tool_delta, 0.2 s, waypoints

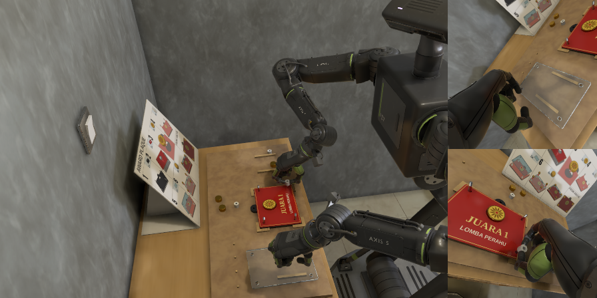R 106 954 1054, -6 100 0, -99 -5 14, 4, tips 18 34 106, 18 59 108, 7 45 63, -10 42 56, -22 42 51. L 71 885 681, 0 100 1, 93 0 -37, 17, tips 17 -24 107, 17 -69 107, 6 -44 74, -10 -40 66, -22 -39 59. Base. Camera 992, -7 59 80, 99 11 0

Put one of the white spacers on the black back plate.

R500500504499500500496t500504498i500495498m500500500r499500501l500500500 L500500500500500500501t500500500i500500500m500500500r500500500l500500500 B500500500
